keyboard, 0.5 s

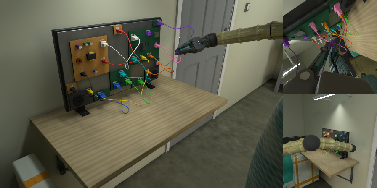R 227 338 1237, -90 17 -41, 40 70 -59, 9. Camera 589, 1 45 89, 100 -1 0

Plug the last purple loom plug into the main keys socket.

> a68 r73 s73 i31 q2 j22 x9
